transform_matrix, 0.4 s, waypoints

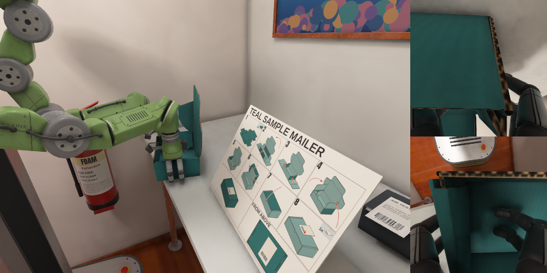R 438 35 1, 1 3 -100, 10 99 3, 50, tips 18 -33 132, 18 33 132, -18 33 132, -18 -33 131. L 491 234 29, 59 -7 -80, 12 99 0, 37, tips 18 20 131, 18 -33 132, -18 -23 130, -18 15 131. Base. Camera 375 -710 490, 22 88 -42, 96 -27 -7
right matrix: -0.995 0.100 0.013 0.438 0.101 0.994 0.033 0.035 -0.010 0.034 -0.999 0.001; gripper: 0.050; thumb: 0.018 -0.033 0.132; index: 0.018 0.033 0.132; middle: -0.018 0.033 0.132; ring: -0.018 -0.033 0.131
left matrix: -0.798 0.121 0.590 0.491 0.096 0.993 -0.073 0.234 -0.595 -0.001 -0.804 0.029; gripper: 0.037; thumb: 0.018 0.020 0.131; index: 0.018 -0.033 0.132; middle: -0.018 -0.023 0.130; ring: -0.018 0.015 0.131
base: 0.000 0.000 0.000

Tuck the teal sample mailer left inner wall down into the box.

right matrix: -0.995 0.097 0.009 0.435 0.098 0.995 0.007 0.034 -0.009 0.008 -1.000 -0.009; gripper: 0.058; thumb: 0.018 -0.032 0.132; index: 0.018 0.040 0.136; middle: -0.018 0.031 0.133; ring: -0.018 -0.028 0.130
left matrix: -0.800 0.121 0.588 0.491 0.097 0.993 -0.072 0.236 -0.592 -0.001 -0.806 0.024; gripper: 0.034; thumb: 0.018 0.017 0.131; index: 0.018 -0.032 0.132; middle: -0.018 -0.022 0.131; ring: -0.018 0.016 0.130
base: 0.000 0.000 -0.001
